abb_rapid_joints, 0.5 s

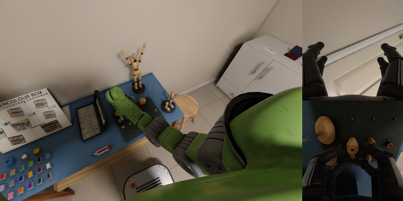R joints -24 14 34 45 143 112 -22, 535 0 808, 0 0 -100, -99 -16 0, 21, tips 18 -18 146, 18 18 146, -18 7 142, -18 -6 142. L joints 31 105 61 13 26 -155 53, 338 525 1739, 28 85 -46, -38 -34 -86, 125, tips 18 70 147, 18 -70 146, -18 -70 147, -18 70 147. Torso joints 752. Base. Head -23 56. Camera 100 -26 1586, 52 -22 -83, -39 -92 0
T_ROB_R: MoveAbsJ [-23.5,13.5,33.5,44.9,143.4,112.1,-22.1], vmax, fine, tool0;
T_ROB_R: g_MoveTo 20.9;
T_ROB_R: Set_thumb [18.5,-18.4,146.0];
T_ROB_R: Set_index [18.4,18.5,146.0];
T_ROB_R: Set_middle [-18.4,7.0,141.9];
T_ROB_R: Set_ring [-18.4,-5.8,142.0];
T_ROB_L: MoveAbsJ [31.4,104.5,60.9,12.6,26.4,-155.2,52.9], vmax, fine, tool0;
T_ROB_L: g_MoveTo 124.6;
T_ROB_L: Set_thumb [18.3,70.3,146.8];
T_ROB_L: Set_index [18.4,-70.3,146.4];
T_ROB_L: Set_middle [-18.4,-70.2,146.9];
T_ROB_L: Set_ring [-18.4,70.1,146.9];
Set_torso [751.5];
Set_base [0.0,0.0,0.0];
Set_head [-22.7,55.8];

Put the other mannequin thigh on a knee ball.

T_ROB_R: MoveAbsJ [-16.1,0.8,50.7,53.0,131.3,132.4,-27.4], vmax, fine, tool0;
T_ROB_R: g_MoveTo 6.3;
T_ROB_R: Set_thumb [18.4,-5.8,142.2];
T_ROB_R: Set_index [18.4,3.2,140.2];
T_ROB_R: Set_middle [-18.4,2.5,141.1];
T_ROB_R: Set_ring [-18.4,-1.3,140.3];
T_ROB_L: MoveAbsJ [31.3,104.6,60.9,12.6,26.3,-155.2,52.9], vmax, fine, tool0;
T_ROB_L: g_MoveTo 124.3;
T_ROB_L: Set_middle [-18.4,-70.1,147.0];
